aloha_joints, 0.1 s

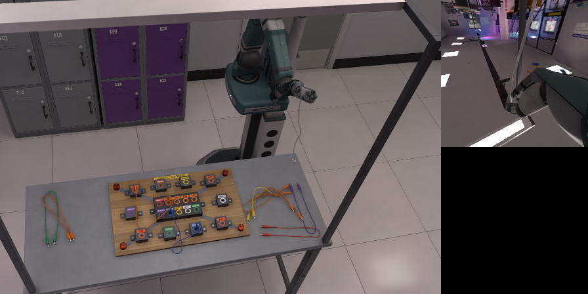R joints -95 4 120 -72 -127, 51 556 684, 45 44 78, -70 71 0, 5, tips 13 33 124, 16 61 125, 7 45 65. Torso joints 744. Base. Camera 741 1670 1846, -22 -60 -77, -97 23 10
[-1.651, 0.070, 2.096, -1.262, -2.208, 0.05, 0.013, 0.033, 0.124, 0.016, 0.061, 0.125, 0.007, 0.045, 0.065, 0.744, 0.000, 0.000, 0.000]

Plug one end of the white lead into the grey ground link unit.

[-1.592, 0.067, 2.100, -1.263, -2.210, 0.00, 0.014, 0.038, 0.123, 0.017, 0.056, 0.124, 0.007, 0.045, 0.065, 0.744, 0.000, 0.000, 0.000]
